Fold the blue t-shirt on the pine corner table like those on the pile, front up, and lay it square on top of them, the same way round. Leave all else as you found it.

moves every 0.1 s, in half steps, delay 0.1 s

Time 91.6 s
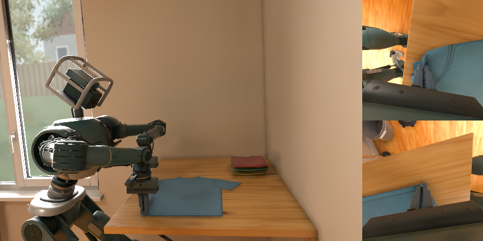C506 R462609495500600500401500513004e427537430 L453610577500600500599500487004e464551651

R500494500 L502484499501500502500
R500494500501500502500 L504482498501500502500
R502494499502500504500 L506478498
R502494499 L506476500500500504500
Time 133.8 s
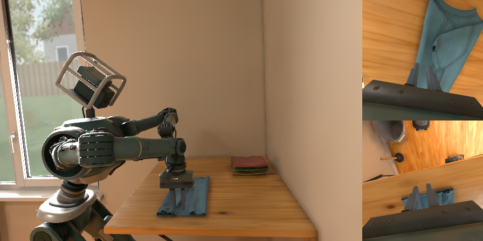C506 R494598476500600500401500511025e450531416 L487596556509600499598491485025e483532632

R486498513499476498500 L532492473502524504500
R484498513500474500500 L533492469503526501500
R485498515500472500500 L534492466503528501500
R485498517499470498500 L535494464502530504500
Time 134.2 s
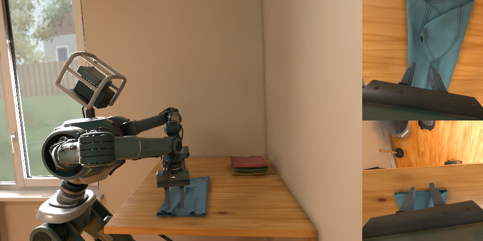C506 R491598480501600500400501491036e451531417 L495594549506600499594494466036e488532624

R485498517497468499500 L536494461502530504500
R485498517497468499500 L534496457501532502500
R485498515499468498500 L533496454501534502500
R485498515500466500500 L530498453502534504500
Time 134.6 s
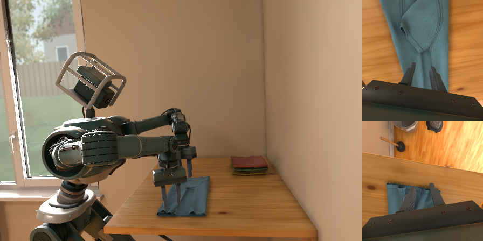C506 R488598483502600499404502471036e452531418 L502593542504600499585496447036e490532617

R485500515500464500500e505494507 L528498453502536504500e515498448
R485500517499464498500 L526498452502536504500
R485498517499464498500 L523498451503536501500
R489500515499464498500 L520502448502536499500
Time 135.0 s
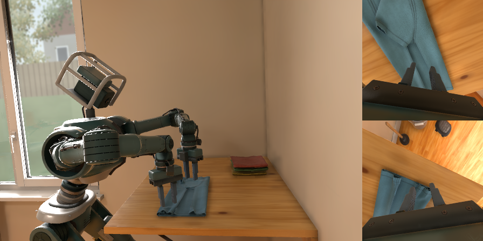C506 R485597486504600499415503447036e453530419 L508592532500600499568499427036e494533606

R490500513497462499500 L519504447500538500500
R490500513497462499500 L516506445500536500500
R492500512500464500500 L512508445500536500500
R492502512500466500500 L508512442499536498500
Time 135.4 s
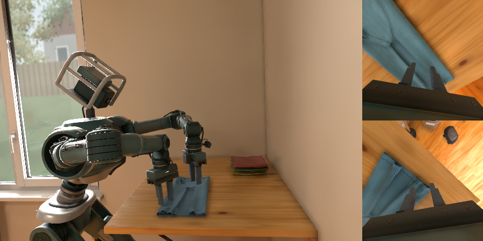C506 R483597489505600499433502426036e454530420 L511593520499600500546500411036e496535594

R494504511497466499500 L508514442499534498500
R495506509497468499500 L506516443500532500500
R495508509497470499500 L503516445500532500500e494508444
R497510508499470498500e505498507 L499516446499530498500e492506445
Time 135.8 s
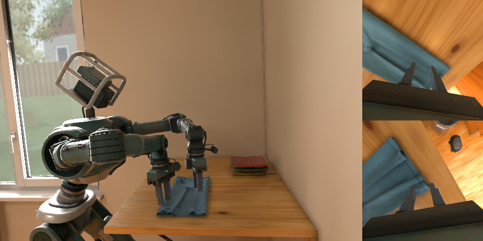C506 R481598491506600499454502411036e456531421 L513596508500600500522500403036e496538581

R497512508498470501500 L500516448499528498500e490508450
R496512506498474501500 L498518449500526500500
R498512505500476500500 L495518452500524500500
R497510503499478498500 L495516457499522498500
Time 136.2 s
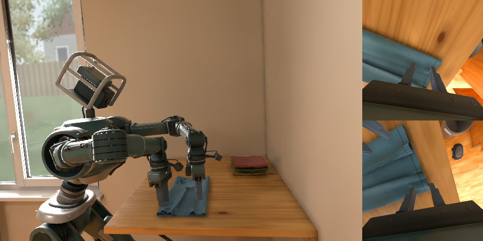C506 R480601493506600499476500403036e457531422 L513600496500600500499500400036e493540567

R499508503497480499500 L495514463499520498500
R499506503 L497508477500512500500
R501502502500496500500 L499502492
hold
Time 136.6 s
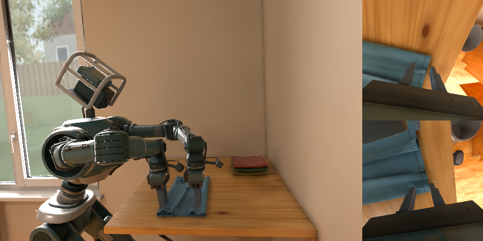C506 R480602493507600499487500401036e458532423 L512602489500600500487500401036e491542561

R500500500
hold
R498504501 L502504504
R499508503501500502500 L500508506
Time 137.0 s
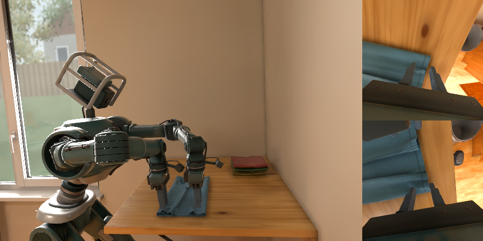C506 R480602494507600499487500401036e458532423 L512602489500600500487500401036e491542561

R500510504 L501510508
R500508504501502502500 L501508508498502501500
R499508503 L501510508
R499510503501500502500 L502512504
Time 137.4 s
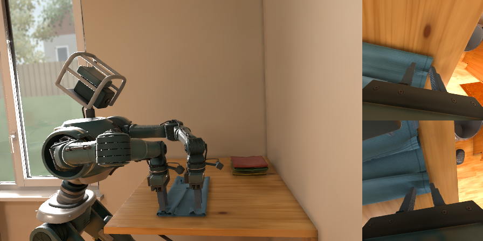C506 R480604494506600499486500401036e459533423 L512604491500600499487499401036e492543563

R498512501 L501512502
R500512500 L500510500
R500510500 L500512500
R500510500501500502500 L500512500
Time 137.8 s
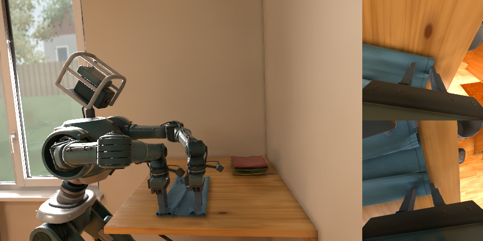C506 R480607495505600500487500401036e459534424 L512606491500600499487499401036e492544564

R500512500 L500512500
R500512500 L500512500
R500510500498500501500 L500512500
R499510498 L500512500
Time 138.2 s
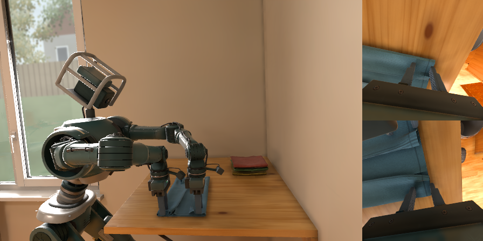C506 R480609495504600500487501401036e459536424 L512609491500600499487499401036e492546564

R499512498 L500512500
R500500500 L500498500
hold
hold
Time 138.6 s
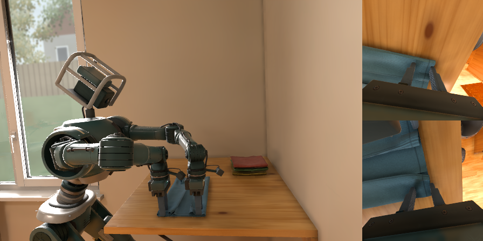C506 R480609495504600499487500401036e460536424 L512610491500600499487499401036e492547564

hold
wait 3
L500504500
R500504500 L500506500
L500508500
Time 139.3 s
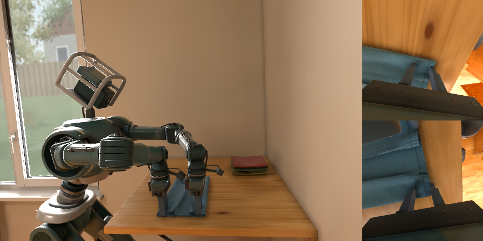C506 R480609495504600499487500401036e460536424 L512610491500600499487499401036e492547564

R499504498 L500508500
R499506498
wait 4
R500506500501500502490 L500508500500500500490
hold
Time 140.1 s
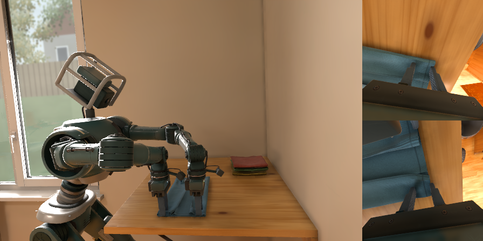C506 R480609495504600499487500401036e460536424 L512610491500600499487499401036e492547564

hold
R499504498500500500500 L501506502
hold
hold
R500506500500500500490 L500506500502500499490
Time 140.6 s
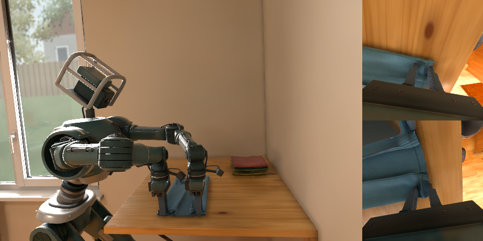C506 R480609495504600499487500401026e460536424 L512610491500600499486499401027e492547564

hold
hold
L501508502501500502497
hold
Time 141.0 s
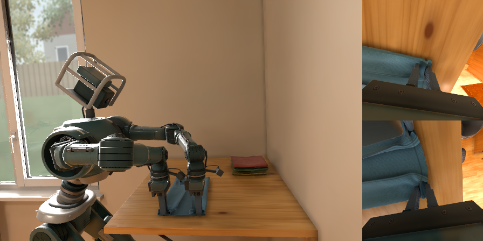C506 R480609495504600499487500401017e460536424 L512610491501600499487499401017e492547564

hold
hold
hold
R500504500501500502492 L500506500500500500493
R500504500501500502492 L500506500500500500493
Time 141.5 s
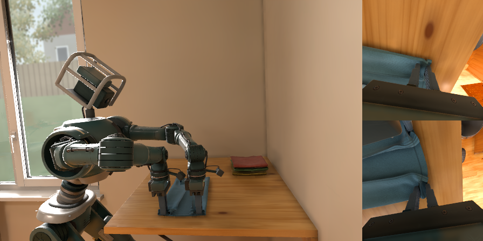C506 R480609495504600499487500401017e460536424 L512610491500600499486499401011e492547564

R499506498500500500493
R499506498500500500495 L501508502
hold
R500506500
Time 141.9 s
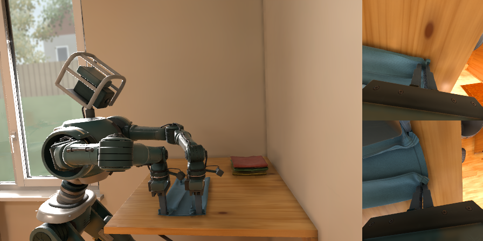C506 R480609495504600500487500401005e460536424 L512610491500600499486499401008e492547564

hold
hold
R500506500500500500490
hold
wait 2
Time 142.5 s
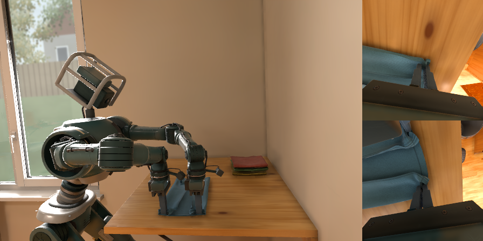C506 R480609495504600499487500401004e460536424 L512610491500600499486499401008e492547564

R500504500
hold
R500506500
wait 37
R498494501501500502500 L501496502
R498482501 L501484502
R499470503 L502472504503498501500
R500462506 L502464506
R501458508501500502500 L502458506
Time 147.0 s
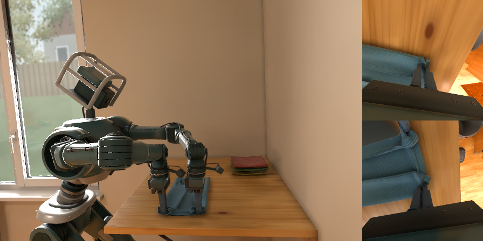C506 R480605495504600500487500401003e459533424 L512606492500600500487500401008e492545564

R500454511 L502454510
R500450515 L502450514
R502448521 L502450521
R505448526 L504448524e504466524
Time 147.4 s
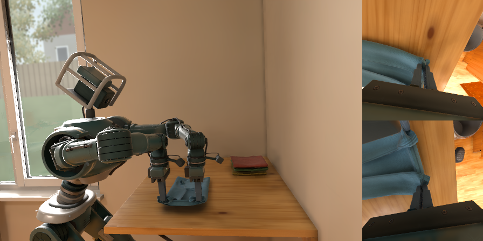C506 R480595498503600500487500401003e460529426 L513596494500600500487500401007e493539568

R506448530 L505450528
R505452533e513468531 L505452533
R506458534e514468533 L506456534
R505462537 L506462534
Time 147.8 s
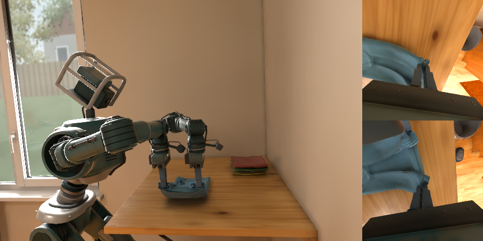C506 R481585503503600500487500401003e462524430 L513587500500600500487500401007e494534572

R505468537 L505466533
R506472534 L505472533
R507478532 L505476533
R505482528 L503482529
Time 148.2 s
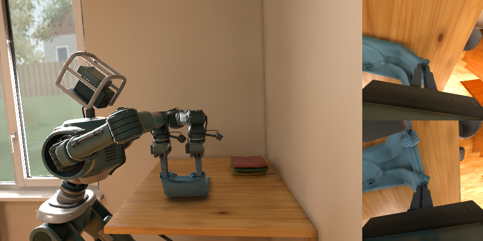C506 R482578511503600500487500401003e465519437 L515579507500600500487500401007e494531579

R504486524 L503486523
R502492514 L501492513
hold
hold
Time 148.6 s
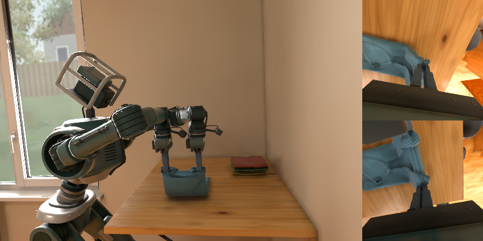C506 R483575516503600500487500401003e467517442 L515576512500600500487500401007e495530583

hold
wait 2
R502492510498500501500 L502492510497500499500
R504484520496500500500 L505484522496500500500
R504480531494500500500 L506480530494500500500
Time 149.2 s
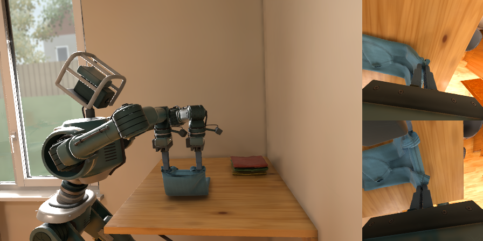C506 R483574517503600499487499401003e467517443 L516575513500600499487499401007e495529584

R504478531494500500500 L503478529494500500500
R503480529494500500500 L503478527494500500500
R504482524494500500500 L504482524494500500500
R503490516496500500500 L503490516
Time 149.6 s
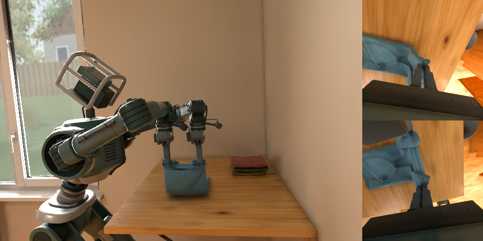C506 R484569524502600493487494401003e470513453 L517570520500600494487494401007e495529594

hold
hold
hold
hold
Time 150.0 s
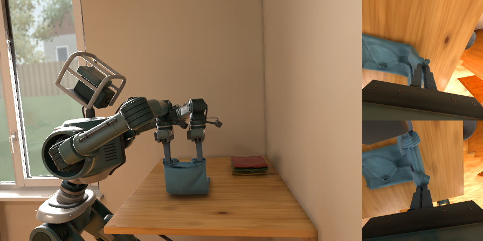C506 R484569525503600493487493401003e470513454 L517570521499600494487494401007e495529595

hold
B500503500
B500509500
B500516500
L501500502 B500523500
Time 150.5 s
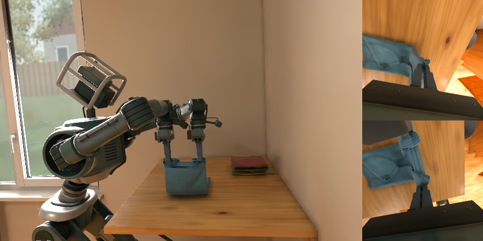C506 R484569527503600493487493401003e470513455 L517570523499600494487494401007e495529596

B500528500
B500531500
B500534500
B500535500
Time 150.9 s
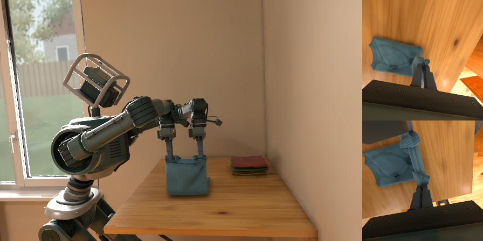C506 R486569539503600493487493401003e472513466 L519570535499600494487494401007e496529607

B500535499
B500533499
B500531500
B500527500
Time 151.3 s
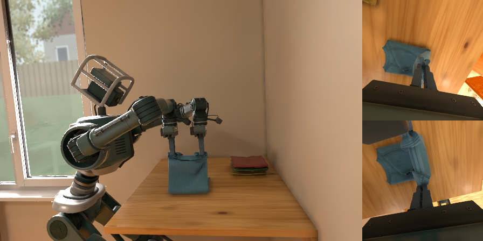C506 R488569553503600493486493401003e474513481 L521570549499600494487494401007e498529621

B500522500
B500515500
B500508500
hold
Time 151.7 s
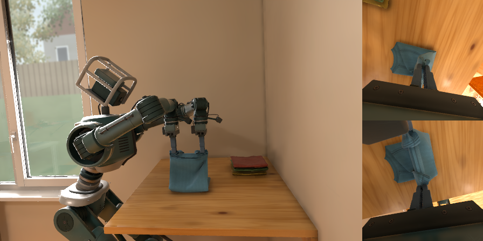C506 R489569562503600493487493401003e475513491 L522570558499600493487493401007e500529632

hold
hold
hold
hold
R500506506498500501500 L500506506498500501500
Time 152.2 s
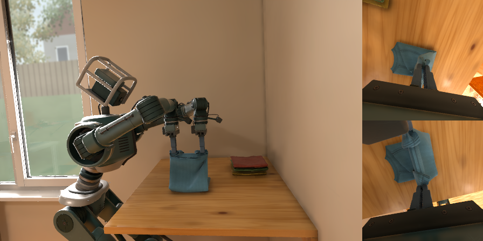C506 R489569562503600493487493401003e475513491 L522570558499600494487494401007e500529632

R503514512494500500500 L501514513494500500500
R504522520490500502500 L504522520490500502500
R505526522489500500500 L505524522487500501500
R506530524487500501500 L504530524487500501500
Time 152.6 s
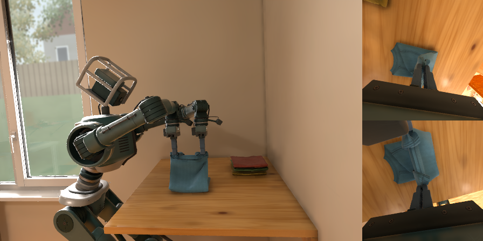C506 R489572565501599488486488402003e477513496 L522573561498599489487488402007e500531636

R504534524486498502500 L504534524487500501500
R505538526486498502500 L505538526486500502500
R505540526486500502500 L504540524484500503500
R506540524484500503500 L505542522484500503500
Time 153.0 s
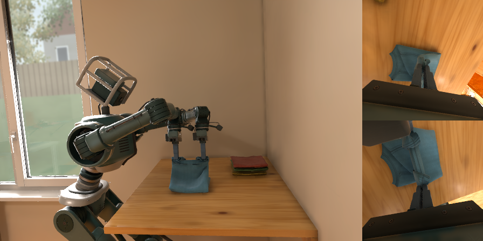C506 R491579570501597478487478403003e480516507 L523581566498598478487478403007e499538646

R505542522483500501500 L505542522484500503500
R502542521486500502500 L504542520484500503500
R501540519486500502500 L503540516486500502500e484528539
R502538514487500501500 L504536514487500501500e485524532
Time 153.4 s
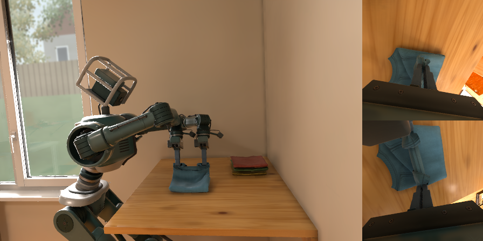C506 R491588575499594467488467407003e482520519 L524590570496594467488466407007e496546656

R503534512487500501500 L503534512487500501500e489522524
R502528510490500502500e498516536 L502530510490500502500
R501520508492500501500 L500520506492500501500
R500510504 L500510504
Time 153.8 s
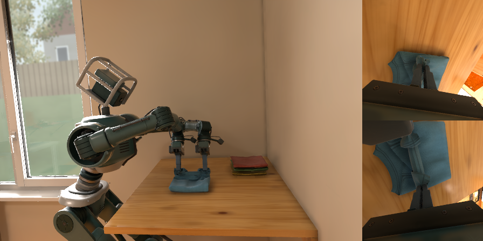C506 R492595577498591458488459410003e482525528 L524596572495591459488459410007e494551661

R500506500
hold
hold
R500504504 L502504504
